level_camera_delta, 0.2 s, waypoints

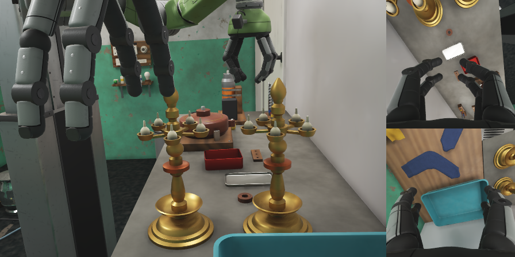R -70 49 288, 0 100 0, 31 0 95, 126, tips 18 -74 147, 18 74 147, -18 74 147, -18 -74 147. L 128 107 818, 0 100 0, -88 0 48, 33, tips 18 24 147, 18 -24 147, -18 -24 147, -18 24 147. Base. Camera 391, -2 27 96, 100 6 0

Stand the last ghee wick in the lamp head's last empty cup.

R500500500 L499503506501500500499t500500500i500500500m500500500r500500500
